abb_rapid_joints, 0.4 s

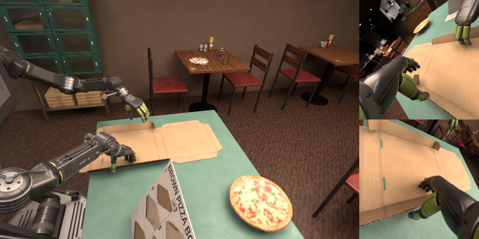R joints 60 38 -79 87 70 -52 -4, 505 -121 23, -10 -9 -99, 62 78 -13, 80, tips 15 0 125, 21 93 125, 3 96 124, -12 94 122, -28 95 107. L joints 41 27 -37 83 53 -56 -14, 601 126 97, 18 -12 -98, -74 64 -21, 78, tips 15 0 124, 21 -93 126, 4 -93 125, -12 -94 122, -28 -95 107. Torso joints 454. Base. Camera 598 -790 742, 21 79 -58, 97 -22 4
T_ROB_R: MoveAbsJ [59.7,37.8,-78.9,86.9,70.1,-51.6,-3.7], vmax, fine, tool0;
T_ROB_R: g_MoveTo 79.7;
T_ROB_R: Set_thumb [15.4,-0.1,124.7];
T_ROB_R: Set_index [21.0,93.1,125.0];
T_ROB_R: Set_middle [3.3,96.0,124.4];
T_ROB_R: Set_ring [-12.3,93.7,121.8];
T_ROB_R: Set_little [-28.0,95.1,107.0];
T_ROB_L: MoveAbsJ [41.4,27.5,-36.8,83.3,53.1,-55.7,-13.8], vmax, fine, tool0;
T_ROB_L: g_MoveTo 77.8;
T_ROB_L: Set_thumb [15.3,-0.1,124.2];
T_ROB_L: Set_index [21.0,-92.9,125.6];
T_ROB_L: Set_middle [4.1,-93.0,125.2];
T_ROB_L: Set_ring [-12.4,-94.0,121.9];
T_ROB_L: Set_little [-28.1,-94.7,107.2];
Set_torso [454.5];
Set_base [0.0,0.0,0.0];

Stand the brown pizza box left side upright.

T_ROB_R: MoveAbsJ [59.6,36.5,-79.7,84.7,70.7,-52.9,-4.3], vmax, fine, tool0;
T_ROB_R: g_MoveTo 86.1;
T_ROB_R: Set_thumb [15.4,0.0,124.8];
T_ROB_R: Set_index [21.1,92.9,125.1];
T_ROB_R: Set_middle [3.3,109.5,125.9];
T_ROB_R: Set_ring [-12.3,93.8,121.7];
T_ROB_R: Set_little [-27.9,95.3,107.2];
T_ROB_L: MoveAbsJ [41.9,31.7,-39.1,85.7,64.4,-66.1,-23.5], vmax, fine, tool0;
T_ROB_L: Set_thumb [15.2,-0.4,124.2];
T_ROB_L: Set_index [21.0,-93.1,125.6];
T_ROB_L: Set_middle [4.1,-93.1,125.2];
T_ROB_L: Set_ring [-12.3,-93.4,121.9];
T_ROB_L: Set_little [-28.0,-94.7,107.3];
